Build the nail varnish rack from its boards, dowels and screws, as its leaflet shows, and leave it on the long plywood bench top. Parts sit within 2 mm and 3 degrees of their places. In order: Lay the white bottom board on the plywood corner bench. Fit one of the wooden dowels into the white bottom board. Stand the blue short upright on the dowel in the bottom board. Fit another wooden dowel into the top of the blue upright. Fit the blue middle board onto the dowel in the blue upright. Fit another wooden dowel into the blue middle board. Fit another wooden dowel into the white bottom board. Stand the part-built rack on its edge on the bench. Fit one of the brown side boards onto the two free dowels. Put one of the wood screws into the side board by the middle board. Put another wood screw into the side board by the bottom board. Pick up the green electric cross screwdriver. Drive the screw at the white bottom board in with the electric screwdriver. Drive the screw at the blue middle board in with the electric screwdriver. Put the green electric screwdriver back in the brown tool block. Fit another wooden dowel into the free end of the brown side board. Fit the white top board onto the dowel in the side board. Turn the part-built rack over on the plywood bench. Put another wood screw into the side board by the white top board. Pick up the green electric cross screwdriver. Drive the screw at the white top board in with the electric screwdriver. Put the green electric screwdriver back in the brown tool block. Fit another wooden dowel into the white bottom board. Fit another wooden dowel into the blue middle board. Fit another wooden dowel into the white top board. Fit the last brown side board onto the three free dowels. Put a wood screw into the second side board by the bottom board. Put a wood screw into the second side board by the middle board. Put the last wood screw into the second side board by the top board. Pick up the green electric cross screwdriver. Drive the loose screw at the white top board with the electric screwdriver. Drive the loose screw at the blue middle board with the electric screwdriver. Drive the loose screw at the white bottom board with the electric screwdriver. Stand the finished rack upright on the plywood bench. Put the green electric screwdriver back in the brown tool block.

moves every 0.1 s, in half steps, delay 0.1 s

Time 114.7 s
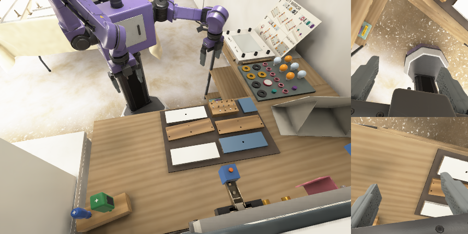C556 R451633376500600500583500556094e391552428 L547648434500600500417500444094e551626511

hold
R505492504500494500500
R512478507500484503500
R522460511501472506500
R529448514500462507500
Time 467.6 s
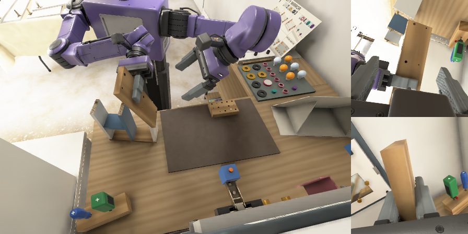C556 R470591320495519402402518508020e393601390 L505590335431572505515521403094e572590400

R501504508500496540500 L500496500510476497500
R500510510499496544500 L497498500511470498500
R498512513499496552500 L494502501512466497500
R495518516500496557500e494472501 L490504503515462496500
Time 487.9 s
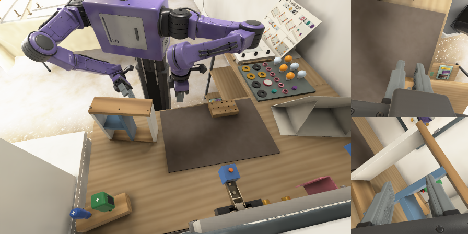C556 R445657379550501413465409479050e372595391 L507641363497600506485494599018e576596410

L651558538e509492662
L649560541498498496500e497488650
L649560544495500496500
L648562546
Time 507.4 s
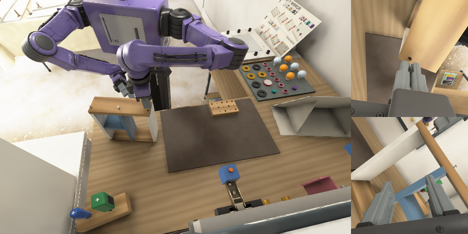C556 R445657379550501413465409479050e372595391 L473629345500600500485500599007e550594373

hold
hold
hold
L500502503
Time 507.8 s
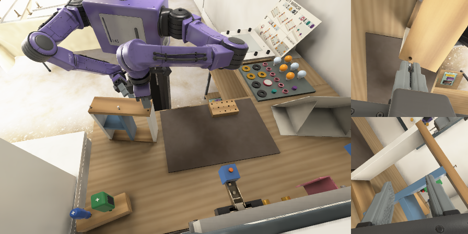C556 R445657379550501413465409479050e372595391 L473629345500600500485500599007e550593373

L499506502500498500500
L500510500
L501514498
L501514498
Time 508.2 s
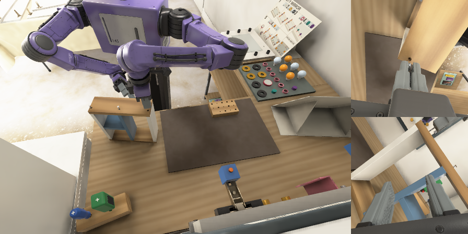C556 R445657379550501413465409479050e372595391 L473630345500600500484500599007e550594373

L500514500
L499512502
L497512500
L497512500
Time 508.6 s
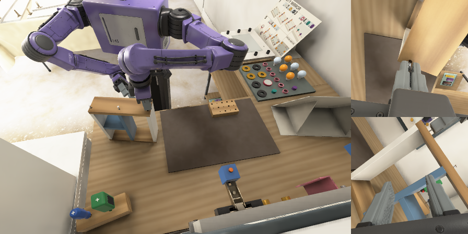C556 R445657379550501413465409479050e372595391 L473632345500600500484500599007e550595373

L500500500
hold
hold
hold
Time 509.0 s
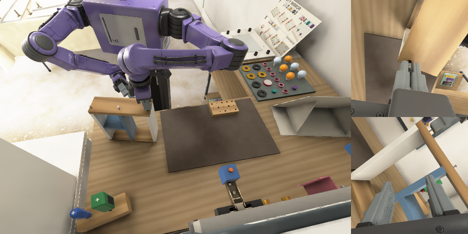C556 R445657379550501413465409479050e372595391 L473632345500600500484500599007e550595373

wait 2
L502492501
L503484500499500502500
L504482501
L504484501
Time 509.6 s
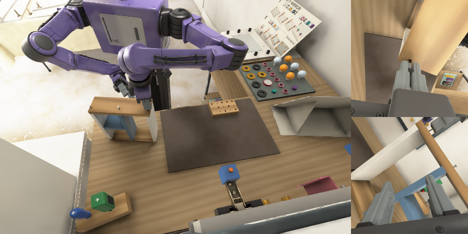C556 R445657379550501413465409479050e372595391 L473631345500600500484500599007e550594373

hold
hold
hold
hold
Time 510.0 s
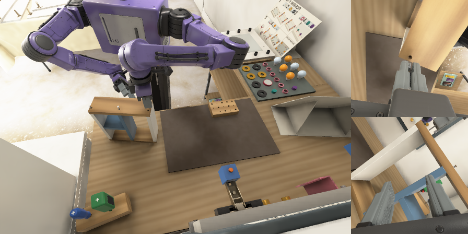C556 R445657379550501413465409479050e372595391 L474629345500600500484500599007e551594374

L499502502
L497506500
L497508500500502497500
L497512500
L498512499
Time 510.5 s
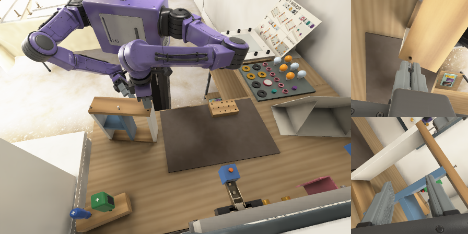C556 R445657379550501413465409479050e372595391 L474630345500600500484500599007e551594374

L500514500500500500500
L500514500
L497512500
L502500501
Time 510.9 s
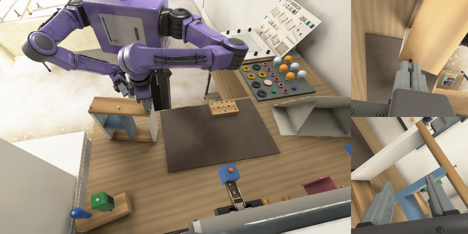C556 R445657379550501413465409479050e372595391 L474632345500600499485501599007e550594374

hold
hold
L503500500
hold
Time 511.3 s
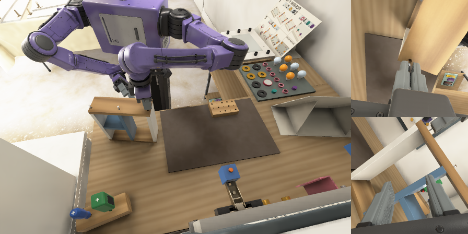C556 R445657379550501413465409479050e372595391 L474632345500600500485500599007e551594374

hold
L502494501
L502488501500498500500
L497486500
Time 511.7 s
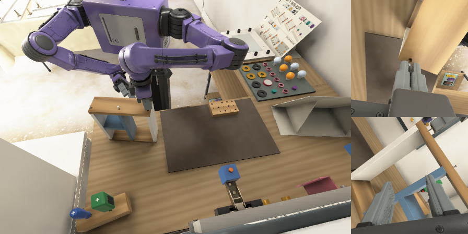C556 R445657379550501413465409479050e372595391 L474632345500600500485500599007e551594374

L494488501
hold
hold
hold
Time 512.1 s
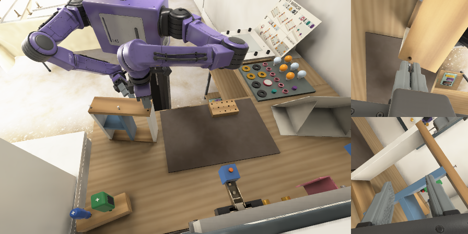C556 R445657379550501413465409479050e372595391 L473630345500600500484500599007e550593373

hold
hold
L498502499502500501500
L497504498
L497508498
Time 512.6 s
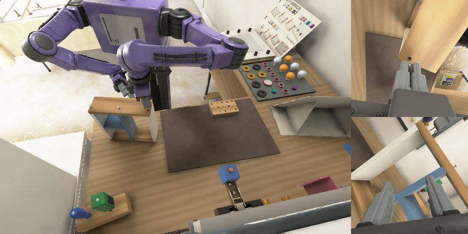C556 R445657379550501413465409479050e372595391 L473630345500600500484500599007e550593373

L498512499
L500514500
L499512502
L499512502
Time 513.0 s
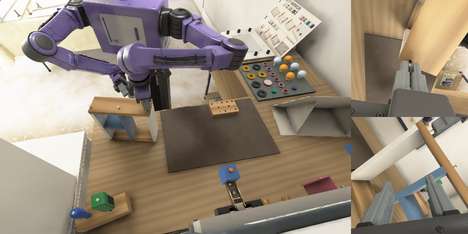C556 R445657379550501413465409479050e372595391 L473632345500600501484499599007e550594373

L499512502
L500514500
L500500500
hold
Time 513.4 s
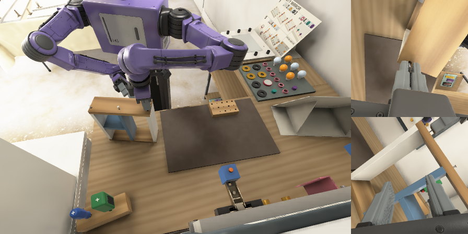C556 R445657379550501413465409479050e372595391 L473632345500600500484500599007e550595373

hold
hold
hold
hold
L500490500
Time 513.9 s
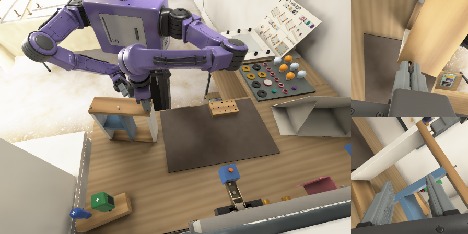C556 R445657379550501413465409479050e372595391 L473632345500600500484500599007e550595373

L500482500499502502500
L498480499
L496484499
L494492501498500499500
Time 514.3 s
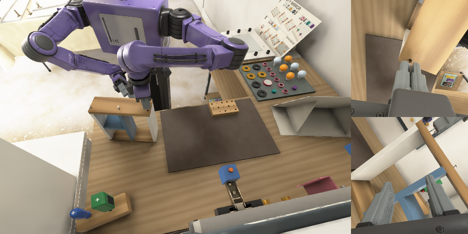C556 R445657379550501413465409479050e372595391 L473630345499600500485500599007e550594373

hold
L499500502
hold
hold
hold
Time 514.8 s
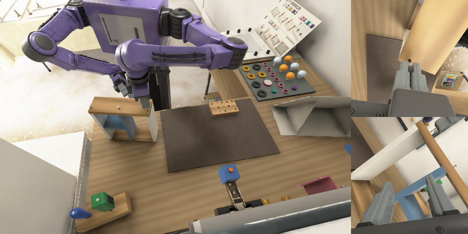C556 R445657379550501413465409479050e372595391 L472629345500600499485501599007e549593373

hold
L500504500
L500508500
L500512500
L500514500
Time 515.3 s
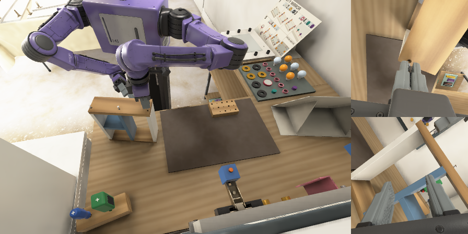C556 R445657379550501413465409479050e372595391 L472630345500600499485501599007e550593373

L500514500
L500512500
L500512500
L502512501
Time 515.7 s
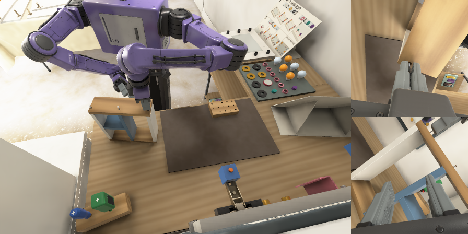C556 R445657379550501413465409479050e372595391 L472632345500600499485501599007e550594373

L502512501
L503512500
hold
hold
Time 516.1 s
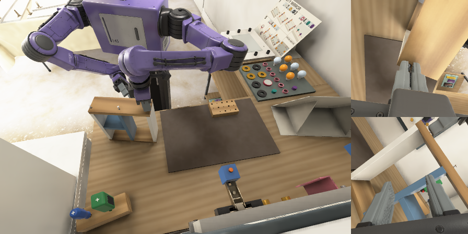C556 R445657379550501413465409479050e372595391 L473634345500600499485501599007e550595373

hold
L500500500500500500514
hold
hold
L500496500
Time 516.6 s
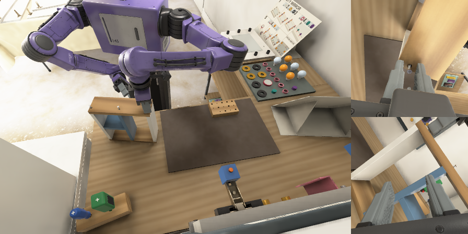C556 R445657379550501413465409479050e372595391 L473635345500600499485501599021e550596373

L500478500
L503456500
L512436491498498499500
L526432479497494498500
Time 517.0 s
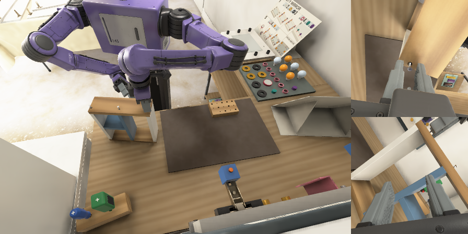C556 R445657379550501413465409479050e372595391 L473632345500600499485501599021e550594373

L549446462492490497500
L569470444491486496500
L592496427488484493500
L606518415486482492500
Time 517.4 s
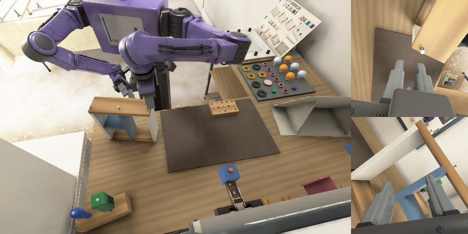C556 R445657379550501413465409479050e372595391 L479622340501600496480504598021e552589376

L614528408486482492500
L617534407486482492500
L615534409487482490500
L609532414489484492500
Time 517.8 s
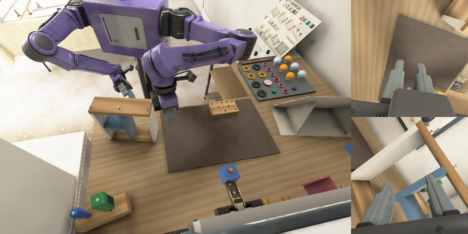C556 R445657379550501413465409479050e372595391 L498626325506599489471512595021e559590381

L592524427490486493500
L569514444491490496500
L541508466
hold
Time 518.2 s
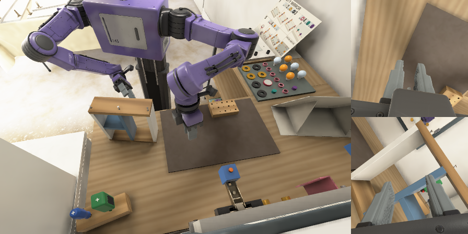C556 R445657379550501413465409479050e372595391 L514630312511598484463519591021e561592384

L505500496
hold
hold
L500500500
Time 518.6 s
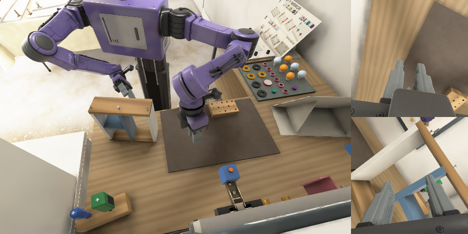C556 R445657379550501413465409479050e372595391 L517631310512598483462520590021e562592384

B500500499
B500500493
B500500480
L497500500 B500500464
L493500500 B500500450
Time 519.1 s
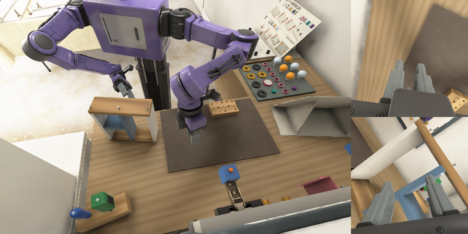C556 R444657379548501412465409480050e370595393 L514631309511598483464520591021e560592382

R494500501 B500500439
B500500431
L497498500 B500500426
B500500424
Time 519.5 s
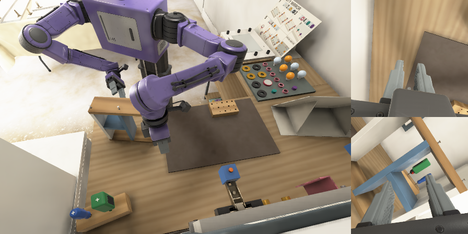C556 R429657381533501405462409486050e360595407 L486631301508598481480520596021e545592365

B500500425
B500500428
B500500435
B500500445
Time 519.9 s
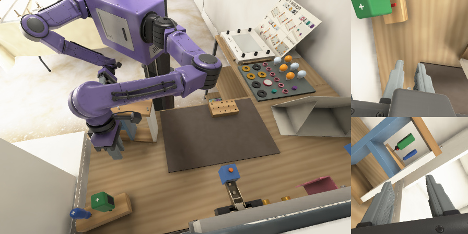C556 R412657388512501401460409494050e349595428 L450631297504598480501520598021e521592347

B500500458
L503500500 B500500472
L506500499 B500500487
R504500498 L507500498
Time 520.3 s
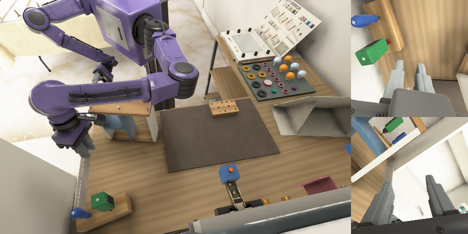C556 R402657394498501400459409500050e346595442 L428630299502598479514520597021e505592339

hold
L503500500
hold
hold
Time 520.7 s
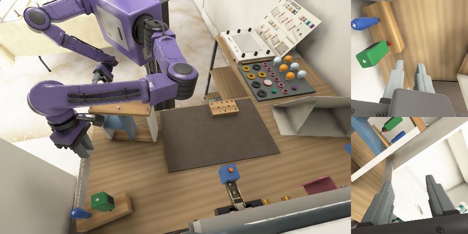C556 R402657394498501400460409500050e346595442 L428631298501598479514520597021e505592339

hold
hold
L506500482502494501500
L512498461506486502500
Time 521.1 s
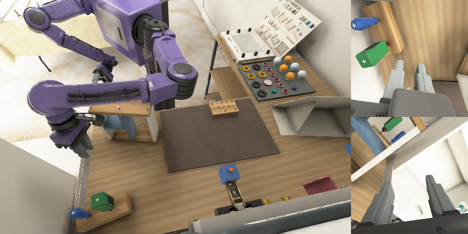C556 R402657394498501400459409500050e346596442 L428631299501598479514520597021e505592339

L519494434510476503500
L523490412514468505540
L530486390516458505540
L533484375520450507540
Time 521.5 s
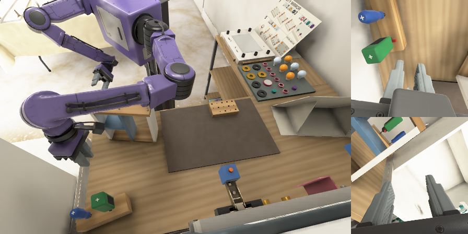C556 R402657394498501400459409500050e346596442 L431630290502599485503515599026e502591338

L533498380521448506500
L529516397518452506500
L519536432512466504500
L512544461506480502500
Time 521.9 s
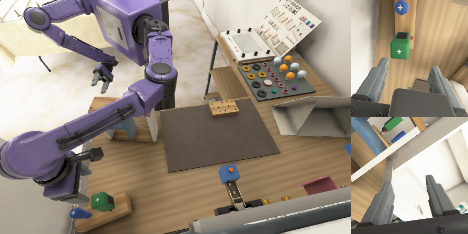C556 R402657394498501400460409500050e346596442 L436629270501600498475503597066e488589336

L504536485
hold
hold
L500500500
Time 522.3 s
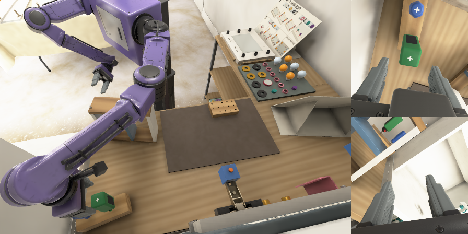C556 R402657394498501400459409500050e346596442 L438635265500600501466499594066e482591335

hold
hold
L502526501497500500500
L502552504
L504578505496500502500
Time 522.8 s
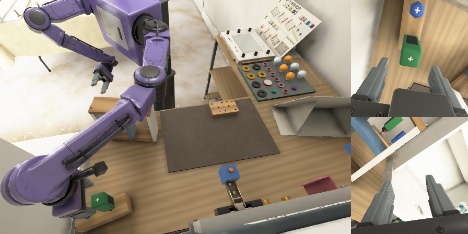C556 R402657394498501400459409500050e346595442 L438636265500600500466500594066e483591335

L502586504
L502590501
L500588500
L500580500
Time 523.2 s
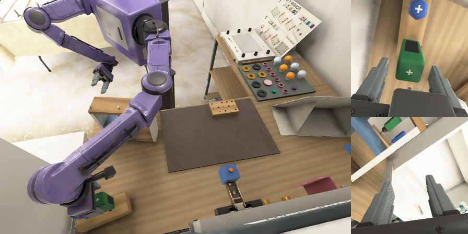C556 R402657394498501400460409500050e346595442 L438650266499600498466502594066e487598335

L500568500
L500544500
L500522500
hold
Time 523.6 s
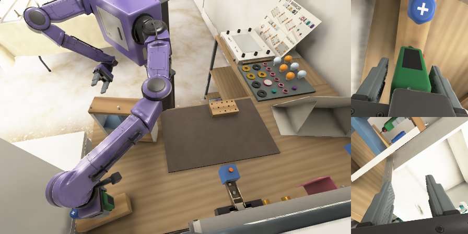C556 R402657394498501400459409500050e346595442 L438662265499600498466501594066e487602335

hold
hold
hold
L500500500500500500460
L500500500500500500460
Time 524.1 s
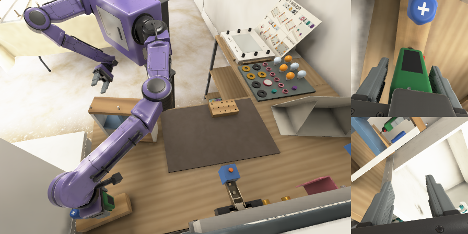C556 R402657394498501400459409500050e346596442 L438663266499600498466501594066e487603335

L500500500500500500460
L500500500500500500490
L499500502500500500490
L499500502500500500490
hold
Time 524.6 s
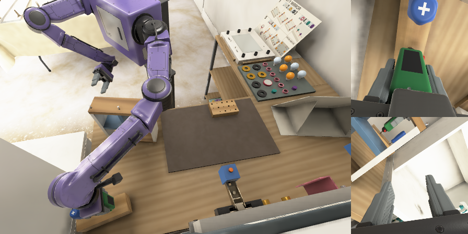C556 R402657394498501400459409500050e346595442 L438663266499600498466502594046e487603335

L500500500
hold
hold
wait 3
L500478500
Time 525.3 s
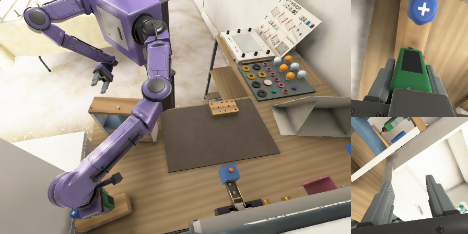C556 R402657394498501400459409500050e346596442 L438663265499600498466501594046e487603335

L499454502
L500430503
L500420503
L502414504
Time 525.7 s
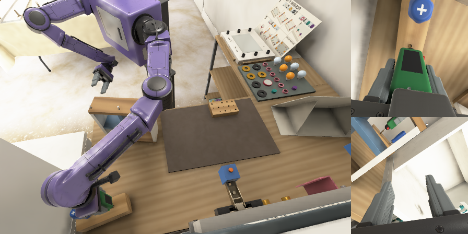C556 R402657394498501400459409500050e346595442 L438656265499600498466501594046e487601335

L499414504
L500410510497502498500
L497408520496506492500
L496404545489514482500e524466505
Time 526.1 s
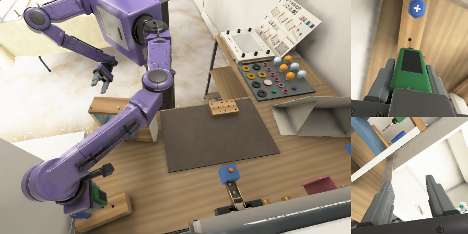C556 R402657394498501400459409500050e346595442 L438642266500600497467502594046e488595335

L495406571483524470500
L492414594477530460500
L490422607477534458500
L487428615477532458500
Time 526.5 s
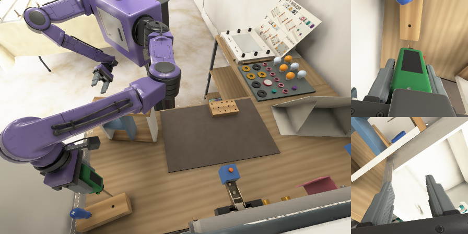C556 R402657394498501400459409500050e346596443 L437627278516598486481517597046e493589336

L485432614480530460500
L488440596482524467500
L491452573488518476500
L495470544494510485500
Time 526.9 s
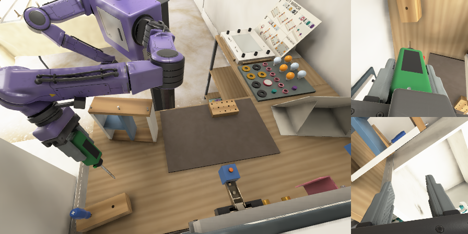C556 R402657394498501400459409500050e346596443 L435616295533590471503530595046e496580338

hold
hold
hold
hold
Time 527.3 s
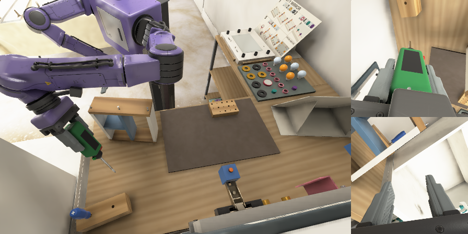C556 R402657394498501400459409500050e346596443 L435613299536588468507531595046e495576339

hold
hold
L500496503
L499496504
hold
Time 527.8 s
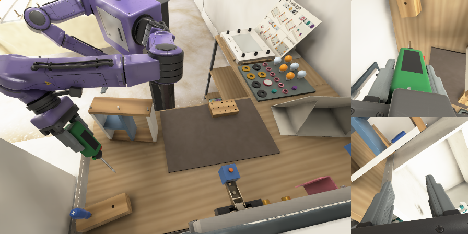C556 R402657394498501400459409500050e346596443 L435613299536588468507531595046e495576339

hold
hold
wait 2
B500500503
B500500513
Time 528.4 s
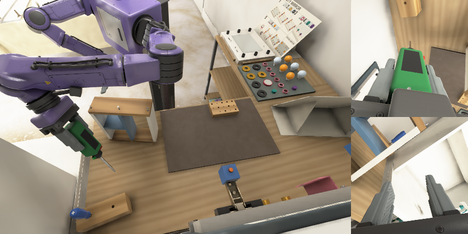C556 R402657394498501400459409500050e346596443 L434613299536588468507531595046e495576339

B500500528
B500500544
L506498499 B500500557
R506500499 L507498500 B500500566
